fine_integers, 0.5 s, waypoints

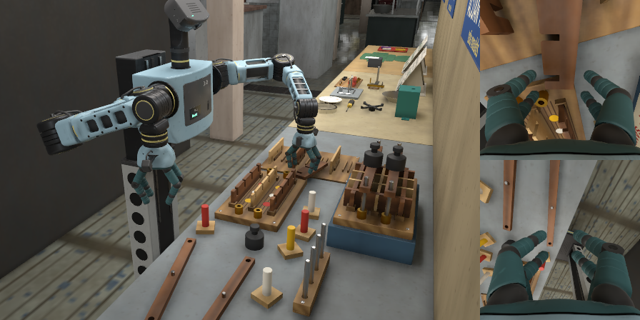R 272 -501 217, 0 0 -100, -94 -34 0, 38, tips 19 -27 131, 19 27 131, -19 27 131, -19 -27 131. L 459 156 59, 0 -2 -100, 96 -26 1, 69, tips 19 43 131, 19 -42 132, -19 -42 131, -19 43 131. Base. Camera 797 -1253 693, -36 85 -39, 92 39 0
27230,-50128,21656,25713,-18047,-62,3764,1857,-2700,13126,1857,2684,13113,-1857,2682,13114,-1857,-2683,13114,45914,15573,5868,24840,18973,-131,6879,1882,4250,13126,1857,-4248,13152,-1857,-4230,13117,-1857,4261,13126,0,0,0

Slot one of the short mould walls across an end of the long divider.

27238,-50111,21661,25709,-18045,-65,3813,1857,-2722,13130,1857,2691,13120,-1857,2688,13121,-1857,-2689,13120,45853,15535,2761,24844,18978,-135,6838,1882,4244,13131,1857,-4281,13120,-1857,-4220,13125,-1857,4221,13127,1,-3,-1
